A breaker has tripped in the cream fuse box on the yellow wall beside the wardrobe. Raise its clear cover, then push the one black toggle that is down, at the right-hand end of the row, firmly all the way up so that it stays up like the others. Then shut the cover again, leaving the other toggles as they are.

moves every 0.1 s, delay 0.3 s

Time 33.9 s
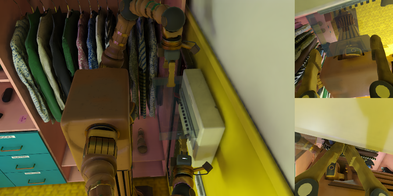C543 R533665378512500599500600500000e472626279 L519620415500600500507500400100e475579478

R497491498
R496495497
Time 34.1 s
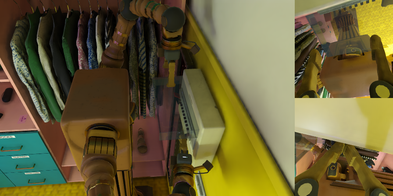C543 R533663378512500599500600500000e471625280 L519620415500600501507500400100e475579478

hold
hold
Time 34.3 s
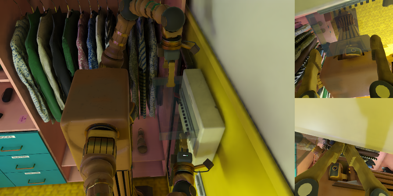C543 R533661378511500599500600500000e470624280 L519620415500600500507500400100e475579478

R494497491501496500500
R492497485502491500500
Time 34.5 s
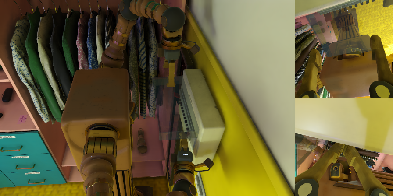C543 R533660378511500599500600500000e470624280 L519620415500600500507500400100e475579478

R491496478503486500500
R490497475504483500500
